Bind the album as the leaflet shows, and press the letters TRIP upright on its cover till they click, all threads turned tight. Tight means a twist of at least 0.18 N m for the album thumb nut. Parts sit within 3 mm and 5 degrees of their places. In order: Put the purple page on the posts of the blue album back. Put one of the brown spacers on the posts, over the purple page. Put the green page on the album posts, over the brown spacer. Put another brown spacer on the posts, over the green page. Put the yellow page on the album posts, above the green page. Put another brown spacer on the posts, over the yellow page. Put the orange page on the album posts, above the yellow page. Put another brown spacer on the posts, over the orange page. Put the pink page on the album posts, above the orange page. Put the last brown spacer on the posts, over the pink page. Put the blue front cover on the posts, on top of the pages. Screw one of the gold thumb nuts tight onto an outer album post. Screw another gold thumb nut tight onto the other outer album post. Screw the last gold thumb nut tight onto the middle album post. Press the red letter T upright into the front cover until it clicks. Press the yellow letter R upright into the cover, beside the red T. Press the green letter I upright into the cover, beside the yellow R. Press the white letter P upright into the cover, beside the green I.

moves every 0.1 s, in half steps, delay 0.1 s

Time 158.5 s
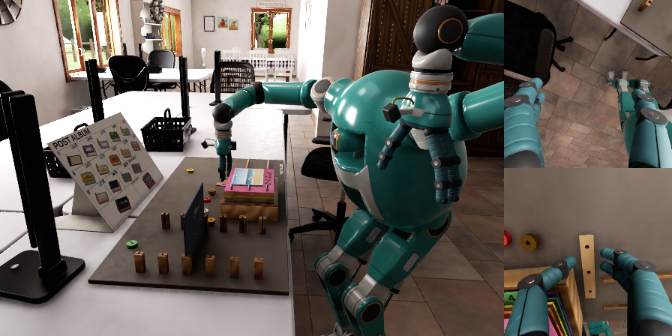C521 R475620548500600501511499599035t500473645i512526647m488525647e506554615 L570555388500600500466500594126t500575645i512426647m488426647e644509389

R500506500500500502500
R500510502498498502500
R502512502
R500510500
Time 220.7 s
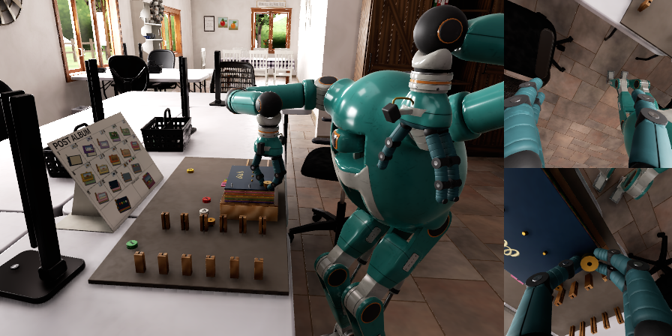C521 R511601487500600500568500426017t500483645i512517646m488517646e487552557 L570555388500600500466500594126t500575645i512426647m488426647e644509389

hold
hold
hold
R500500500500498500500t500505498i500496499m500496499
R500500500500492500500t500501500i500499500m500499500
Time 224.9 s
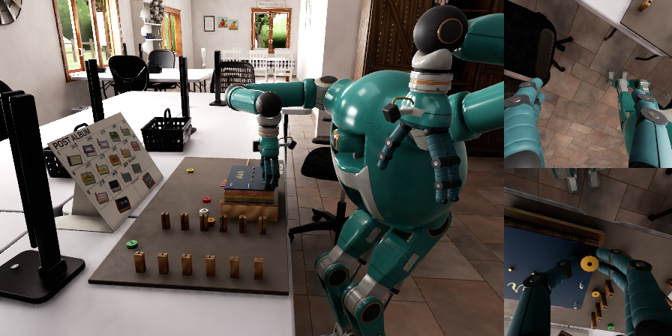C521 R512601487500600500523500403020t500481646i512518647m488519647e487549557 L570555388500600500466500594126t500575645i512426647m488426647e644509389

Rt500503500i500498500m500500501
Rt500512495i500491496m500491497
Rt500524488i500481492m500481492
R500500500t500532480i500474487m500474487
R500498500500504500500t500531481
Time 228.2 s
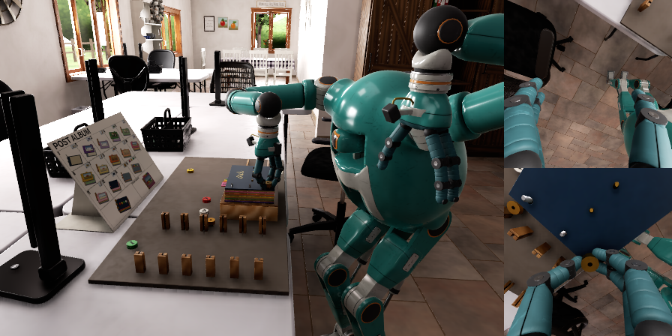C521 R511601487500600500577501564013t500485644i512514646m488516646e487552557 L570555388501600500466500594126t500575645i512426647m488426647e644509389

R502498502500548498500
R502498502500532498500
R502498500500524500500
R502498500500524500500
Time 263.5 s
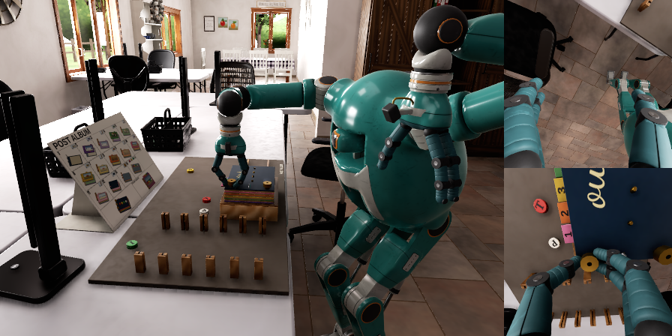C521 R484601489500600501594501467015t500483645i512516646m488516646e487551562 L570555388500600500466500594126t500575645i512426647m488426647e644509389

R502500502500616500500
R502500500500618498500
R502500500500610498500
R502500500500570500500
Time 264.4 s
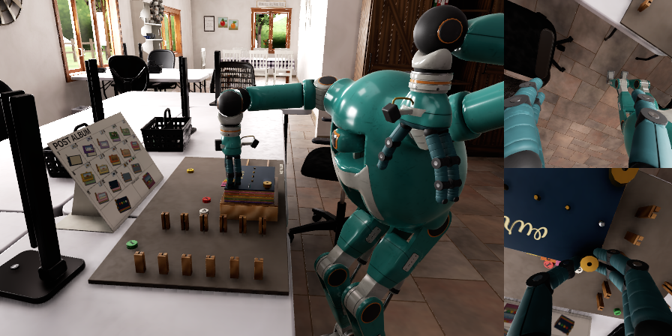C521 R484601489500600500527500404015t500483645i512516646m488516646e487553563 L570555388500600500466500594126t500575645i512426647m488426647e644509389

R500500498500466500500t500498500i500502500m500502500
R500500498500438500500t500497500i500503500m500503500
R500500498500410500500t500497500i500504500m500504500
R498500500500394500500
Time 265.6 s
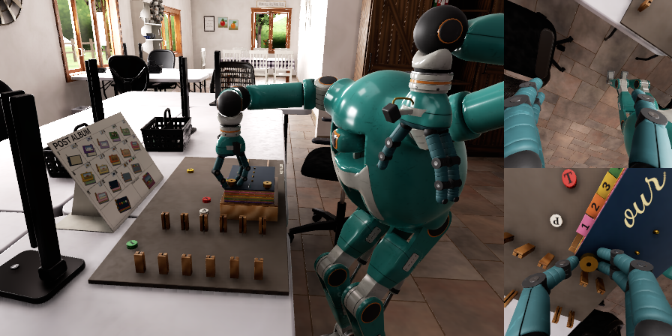C521 R484601488500600501574499567026t500478646i512521647m488521647e487551562 L570555388500600500466500594126t500575645i512426647m488426647e644509389

R502500500500384500500
R502500500500384502500
R502500500498384500500
R500500500498384500500
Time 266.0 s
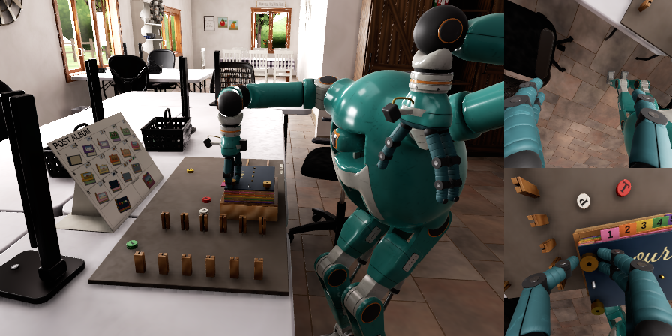C521 R485601488500600501498499600026t500478646i512521647m488521647e487549562 L570555388500600500466500594126t500575645i512426647m488426647e644509389

R500500500500384500500
R502500500500384500500
R502500500500384500500
R502500502498384500500
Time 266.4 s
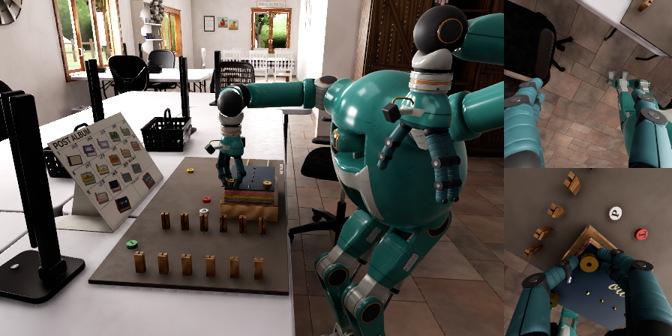C521 R485601488500600501423499564026t500478646i512521647m488521647e487549562 L570555388500600500466500594126t500575645i512426647m488426647e644509389

R502500502498384500500
R500500502500386500500
R500500502500386500500
R500500502500384500500
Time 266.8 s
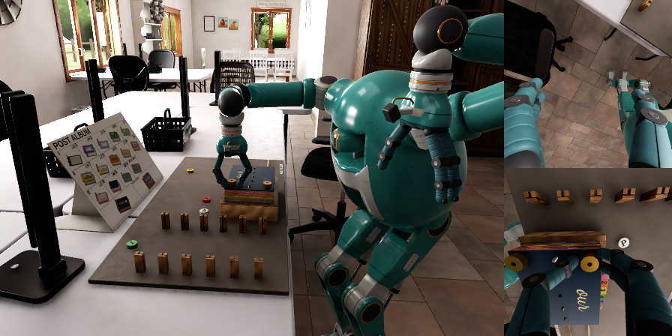C521 R485601489500600501401500484026t500478646i512521647m488521647e487549563 L570555388500600500466500594126t500575645i512426647m488426647e644509389

R500500502500384500500
R498500502500384500500
R498500502498384500500
R498500500498392500500
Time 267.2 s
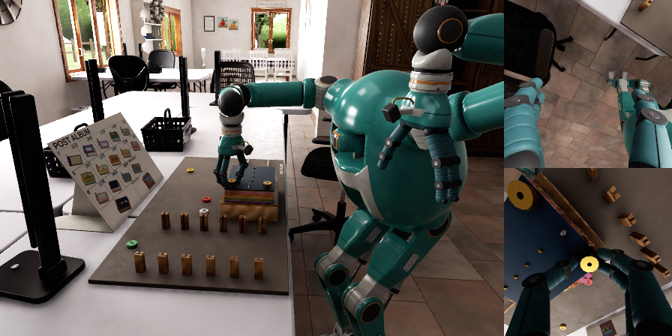C521 R485601489500600501448500414026t500478646i512521647m488521647e487549563 L570555388500600500466500594126t500575645i512426647m488426647e644509389

R500500500500432500500
hold
R500500500500496500500
hold
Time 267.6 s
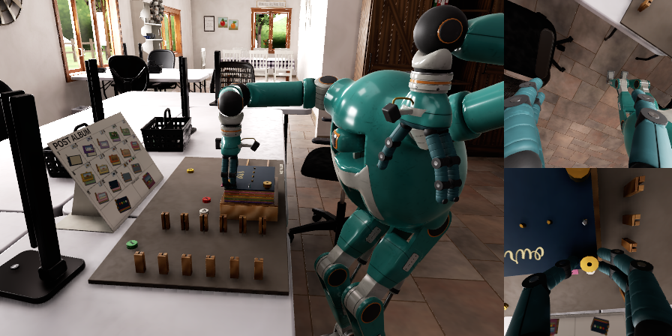C521 R485601489500600500487500401026t500478646i512521647m488521647e487549563 L570555388500600500466500594126t500575645i512426647m488426647e644509389

R500500500
Rt500505500i500495500m500495500
Rt500506500m500494500
Ri500495500
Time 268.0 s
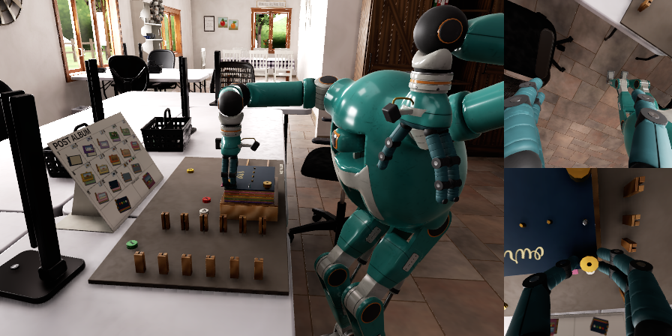C521 R485601489500600500487500401021t500481646i512519647m488519647e487549563 L570555388500600500466500594126t500575645i512426647m488426647e644509389

Rt500501500i500494500m500494500
Rt500503499i500498499m500498499
Rt500508497i500495498m500495498
Rt500512496i500493497m500493497
Rt500513495i500492497m500492497
R500500500500504500500i500491497m500491497
R500500500500528500500
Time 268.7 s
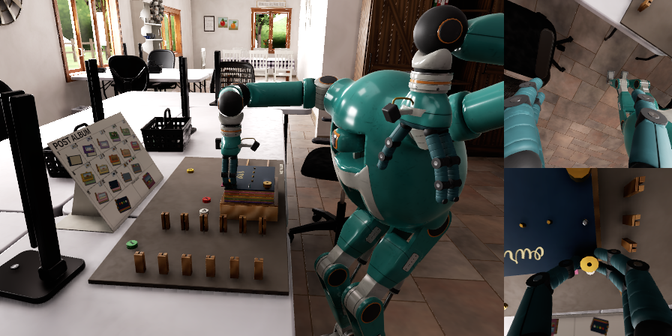C521 R485601489500600500486500401017t500483646i512517647m488516647e487549563 L570555388500600500466500594126t500575645i512426647m488426647e644509389

R502500498500556500500
R502500498500584500500e499494496
R502500498500604500500
R500500498500614500500
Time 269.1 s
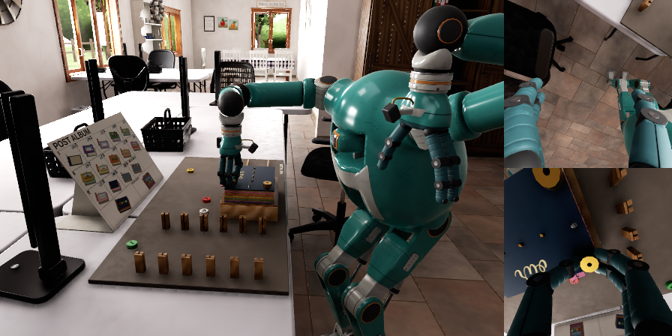C521 R485601489500600500443500418016t500483646i512517647m488516647e487548563 L570556388501600500466500594126t500575645i512426647m488426647e644509389

R500500498500618498500
R500500498500618498500
R500500498502618500500
R500500498502618500500
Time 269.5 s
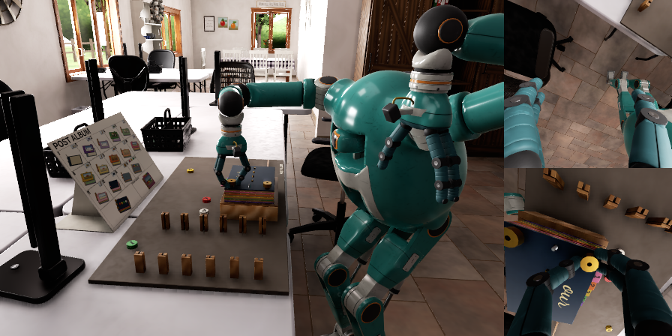C521 R485601489500600500400500491016t500483646i512517647m488516647e487549562 L570555388500600500466500594126t500575645i512426647m488426647e644509389

R500500500500616500500
R500500500500616500500
R500500500502618500500
R498500500502618500500
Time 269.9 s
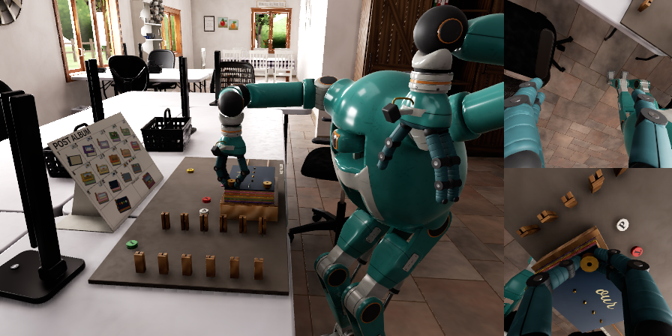C521 R485601488500600500428500570016t500483646i512517647m488516647e487550562 L570555388500600500466500594126t500575645i512426647m488426647e644509389

R498500500500618500500
R500500500500618500500
R500500500500616500500
R500500500500618500500e500496502
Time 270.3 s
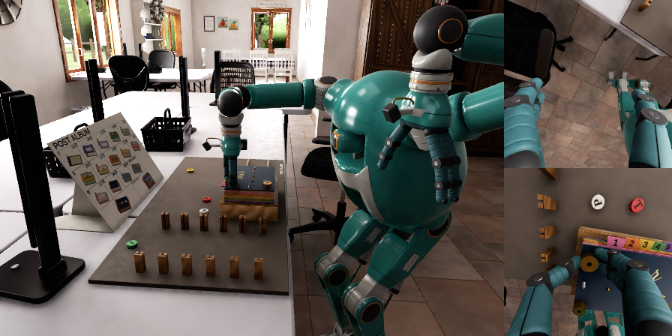C521 R485601488500600501508499600016t500483646i512517647m488516647e487551562 L570555388500600500466500594126t500575645i512426647m488426647e644509389

R500500502500616500500
R500500502500616500500
R500500502500618500500
R500500502502618498500
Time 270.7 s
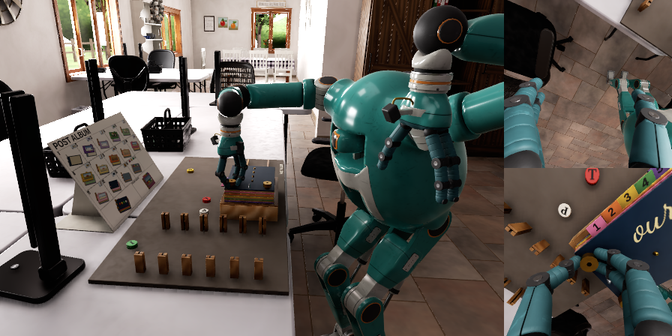C521 R484601488500600500581500559016t500483646i512517647m488516647e487550562 L570555388500600500466500594126t500575645i512426647m488426647e644509389

R500500502502616498500
R502500502500616500500
R502500502500618500500
R502500500500618500500
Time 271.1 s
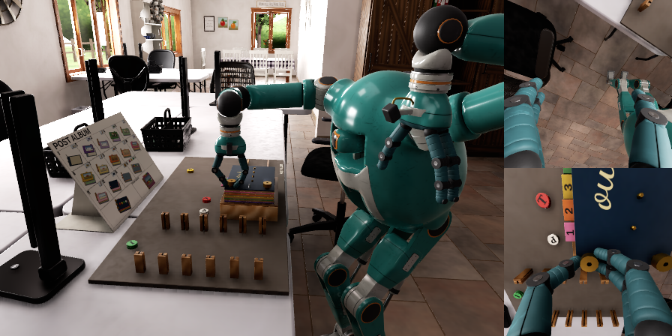C521 R484601489500600500597500477017t500482646i512517647m488516647e487551563 L570555388500600500466500594126t500575645i512426647m488426647e644509389

R502500502502618500500
R505502505502618498500
R505502505500610498500
R503502503500570498500
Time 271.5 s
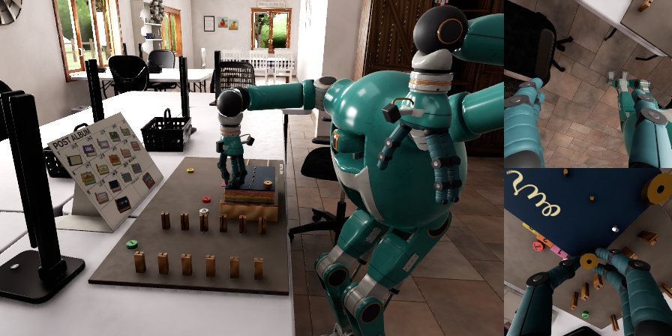C521 R484601489499600500546501411015t500483645i512519647m488512645e487552563 L570555388500600500466500594126t500575645i512426647m488426647e644509389

hold
hold
R504502501500500500500
hold
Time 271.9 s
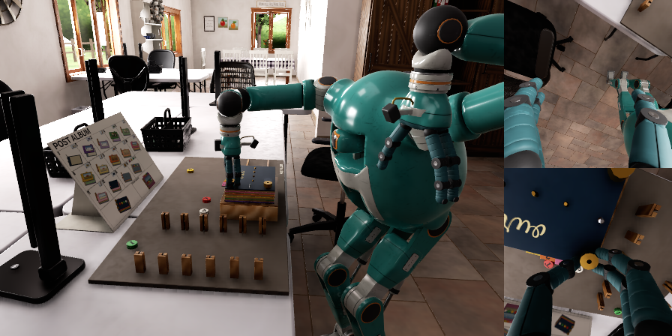C521 R484601489500600500526500404015t500483645i512519647m488512645e487553563 L570555388501600500466500594126t500575645i512426647m488426647e644509389

hold
R500500500500500500500
hold
hold
hold
R500500500
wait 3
Rt500510497m500495498
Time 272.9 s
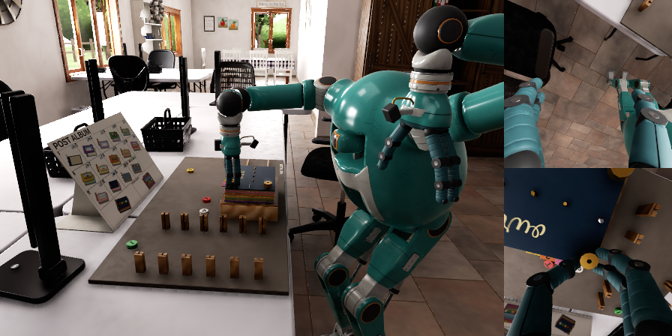C521 R484601489500600500526500403015t500483645i512519647m488512645e487553563 L570555388500600500466500594126t500575645i512426647m488426647e644509389

R502500500500498500500t500505498i500495498m500498499
R504502501500490500500t500499500i500501500m500501500
R504502499500466498500t500498500i500502500m500502500
R504502499500436498500t500497500i500503500m500503500
R502502498500410500500t500497500i500504500m500504500
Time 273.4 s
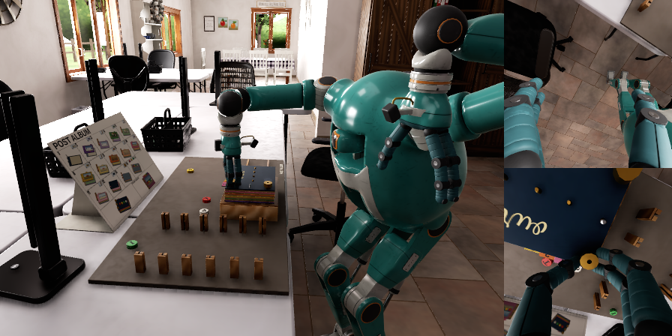C521 R484601489500600500542500409018t500481646i512520647m488513645e487552563 L570555388500600500466500594126t500575645i512426647m488426647e644509389

R502502500500392500500t500497500i500502500
R502502500500386500500t500497500i500501500m500503500
R500502500500384500500t500497500m500502500
R498502500498384500500m500501500
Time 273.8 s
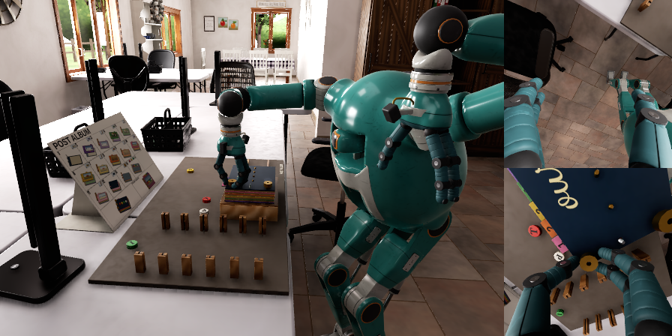C521 R485601489500600501594500466025t500478645i512523647m488517646e487552562 L570555388500600500466500594126t500575645i512426647m488426647e644509389

R498502498498384500500t500500499
R500502500500386500500t500501500m500499500
R500502500500384502500
R498502500498384502500
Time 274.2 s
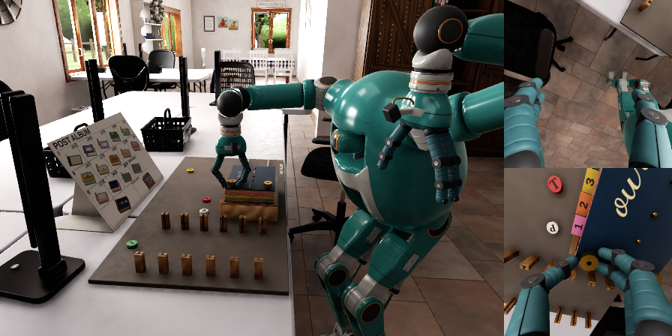C521 R485601489501600501587499549025t500478645i512523647m488518646e487551562 L570555388500600500466500594126t500575645i512426647m488426647e644509389

R498502500498384500500
R498502502500384500500
R498502500500384502500
R500502500498384502500
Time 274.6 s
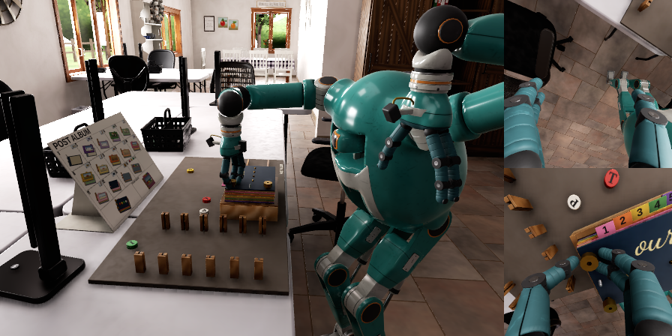C521 R485601489500600501519499598025t500478645i512523647m488517646e487551562 L570555388500600500466500594126t500575645i512426647m488426647e644509389

R500502500498384500500
R498502500498386500500
R498502500498386500500
R500502502498384500500
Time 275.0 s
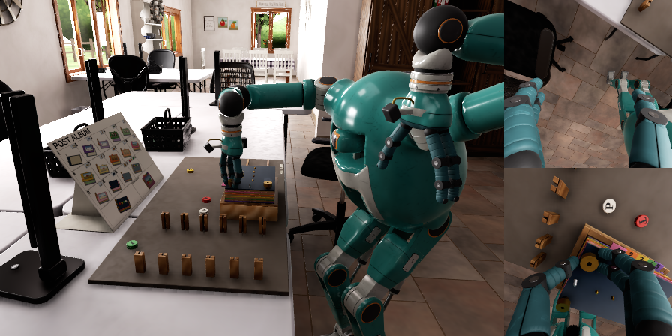C521 R485601489500600501439499579025t500478645i512523647m488517646e487550562 L570555388500600500466500594126t500575645i512426647m488426647e644509389

R500502500498384500500e499492504
R500500500498384500500
R500500502500384500500
R500500502500384500500
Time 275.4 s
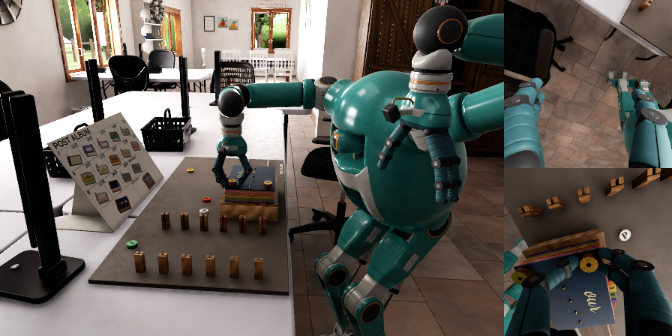C521 R485601489500600500400500505025t500478645i512523647m488518646e487549563 L570555388500600500466500594126t500575645i512426647m488426647e644509389

R500500502500384500500
R500500502498384500500
R498500502498384500500
R498500500500384500500
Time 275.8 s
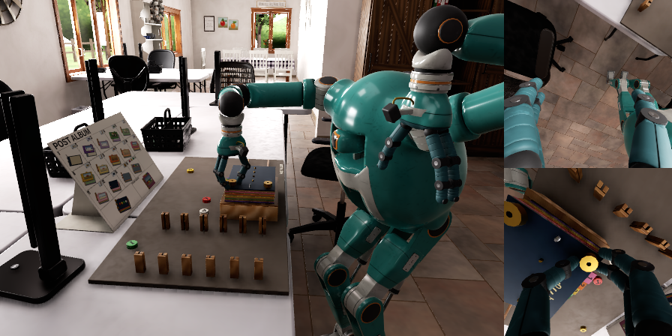C521 R485601489500600500431500428025t500478645i512523647m488517646e487549563 L570555388500600500466500594126t500575645i512426647m488426647e644509389

R498500500500392500500
R500500500500432500500
R500500500500474500500
hold
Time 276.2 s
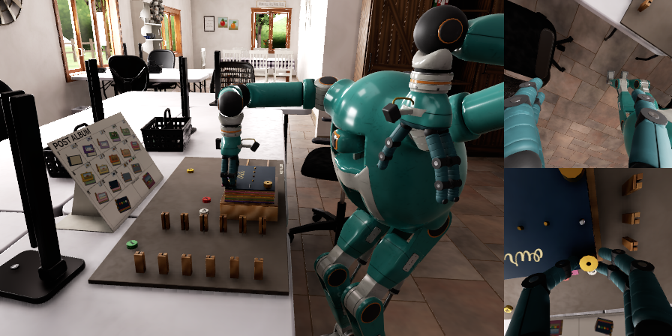C521 R485601489500600501486501401025t500478645i512523647m488517646e487549563 L570555388500600500466500594126t500575645i512426647m488426647e644509389

hold
Rt500504500i500494499m500502501
Rt500505500i500493499
hold
